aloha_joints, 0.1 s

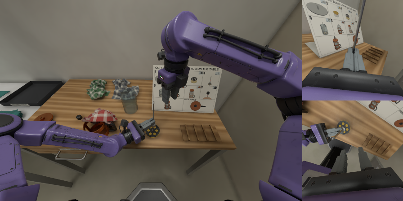R joints 123 30 91 97 -11 -131 -96, 419 -72 1131, -1 -1 -100, 57 -82 0, 33. L joints 103 49 46 137 -69 52 121, 423 -5 955, 57 -82 0, -82 -57 0, 5. Torso joints 683. Base. Head 0 45. Camera 132 0 1403, 71 0 -71, 0 -100 0
[1.802, 0.863, 0.798, 2.393, -1.211, 0.899, 2.114, 0.05, 2.150, 0.528, 1.595, 1.693, -0.187, -2.289, -1.679, 0.35, 0.683, 0.000, 0.000, 0.000, 0.001, 0.787]

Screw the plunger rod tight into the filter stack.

[1.801, 0.860, 0.799, 2.392, -1.211, 0.900, 2.113, 0.00, 2.130, 0.409, 1.610, 1.613, -0.225, -2.251, -1.665, 0.35, 0.684, 0.000, 0.000, 0.000, 0.003, 0.786]
